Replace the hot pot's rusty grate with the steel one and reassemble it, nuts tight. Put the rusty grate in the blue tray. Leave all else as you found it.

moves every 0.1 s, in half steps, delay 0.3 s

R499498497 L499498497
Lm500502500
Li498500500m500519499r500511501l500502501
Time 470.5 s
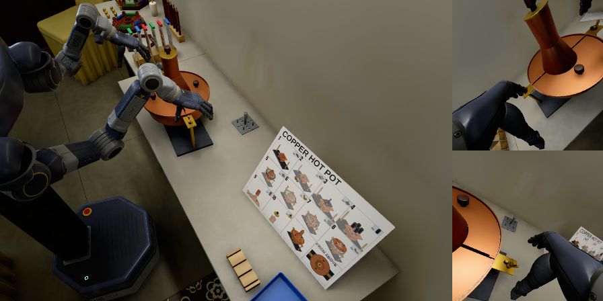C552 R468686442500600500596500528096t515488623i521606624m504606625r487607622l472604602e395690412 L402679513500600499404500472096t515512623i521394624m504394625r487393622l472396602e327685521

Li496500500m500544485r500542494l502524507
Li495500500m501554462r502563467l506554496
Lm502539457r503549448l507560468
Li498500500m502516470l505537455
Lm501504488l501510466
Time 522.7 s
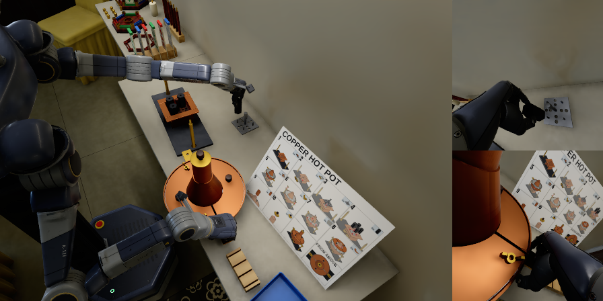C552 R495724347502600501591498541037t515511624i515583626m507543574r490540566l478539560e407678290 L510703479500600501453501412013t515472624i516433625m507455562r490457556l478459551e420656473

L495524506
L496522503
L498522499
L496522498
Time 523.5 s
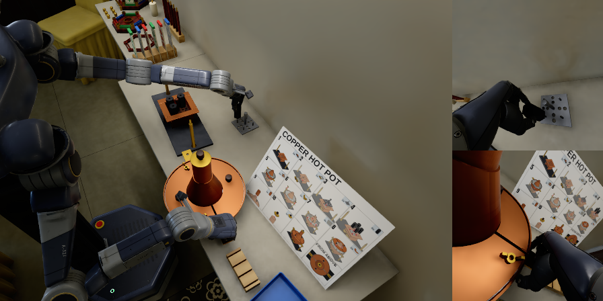C552 R495724347502600501591498541037t515511624i515583626m507543574r490540566l478539560e407678290 L510711480500600501453501412013t515472624i516433625m507455562r490457556l478459551e419659472

L497522501
L497522501
L497520501
L497518501
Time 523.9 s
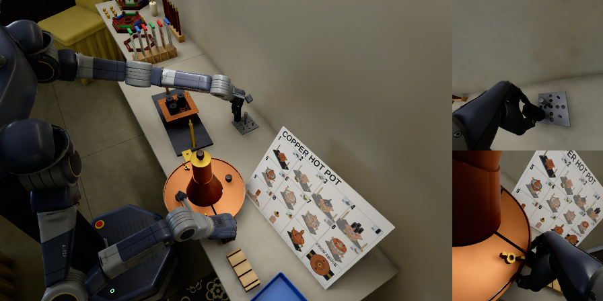C552 R495724347502600501591498541037t515511624i515583626m507543574r490540566l478539560e407678290 L510716480500600501453501412013t515472624i516433625m507455562r490457556l478459551e419661470

L497510501
hold
L496500500
hold
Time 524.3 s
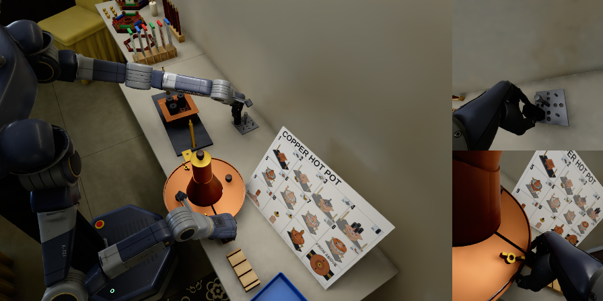C552 R495724347502600501591498541037t515511624i515583626m507543574r490540566l478539560e407678290 L510721480500600501453501412013t515472624i516433625m507455562r490457556l478459551e419662469

Lt502490498i501510498
Lt500497499i500503499
L497498501t500501500i500499500
Lt499502500i500498500
L497496501t500503500i501497500
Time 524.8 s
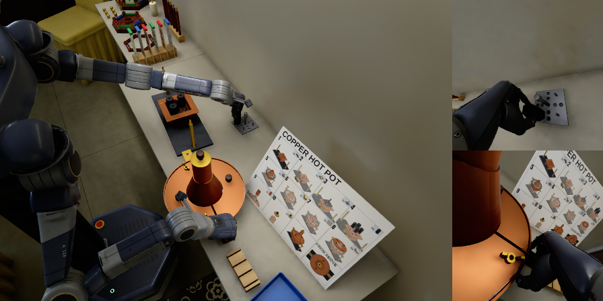C552 R495724347502600501591498541037t515511624i515583626m507543574r490540566l478539560e407678290 L510721480500600501453501412013t516472624i515433625m507455562r490457556l478459551e419662469

L497482501t500504500i500496500
L497464501t500504500i500497500m500500501r500501501l500500501e503484512
L497444501t500503500m500501506r500502504l500500503
L495428502t500502500l500501503
L482414505500508500500t500502500m500500506r500501506l501502505
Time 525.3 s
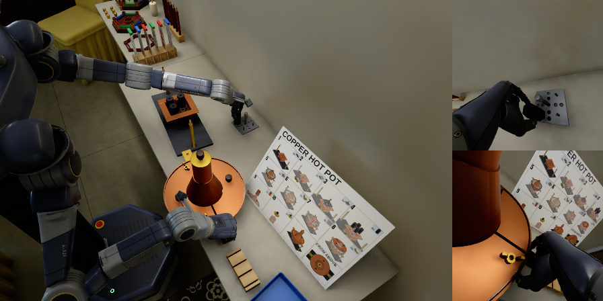C552 R495724347502600501591498541037t515511624i515583626m507543574r490540566l478539560e407678290 L510719480500600501453501412019t515476624i516429625m507455562r490457556l478459551e419662469

L466412510500518500500m500500506r500501505l500501503
L438444519500532500500i499499500r500500504l500500503
L412480522500546500500m499500503r500500502e406540579
L397496526499554502500r500500502l501500502
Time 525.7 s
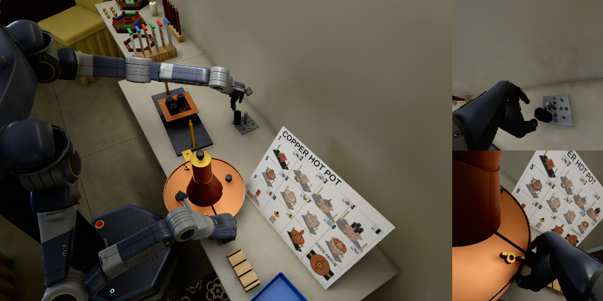C552 R495724347502600501591498541037t515511624i515583626m507543574r490540566l478539560e407678290 L509704480500600501451501413022t515479624i516427625m507456569r490459560l478460555e418658475

L394500527499558502500m500500501
L392502526499560502500
L393502524499560502500r500500501l500501501e373532532
L393502524499560502500e378522523
